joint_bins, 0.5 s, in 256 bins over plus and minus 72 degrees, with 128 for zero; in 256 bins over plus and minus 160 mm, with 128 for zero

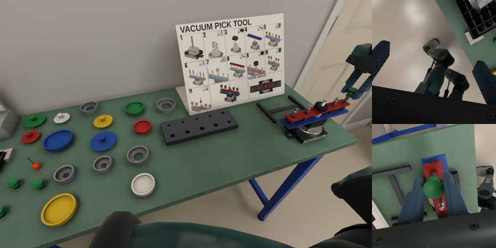R joints 52 83 -36 71 -99 102 -106, 380 -631 139, 2 -1 -100, -100 -1 -2, 24. L joints 89 107 -63 119 -77 112 -120, 252 480 217, 1 0 -100, 70 -71 0, 110. Torso joints 402. Base. Head -18 45. Camera 106 -24 453, 67 -22 -71, -31 -95 0

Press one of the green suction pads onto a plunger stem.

126 128 127 128 129 126 128 2 128 128 128 128 128 128 128 255 128 128 128 128 128 128
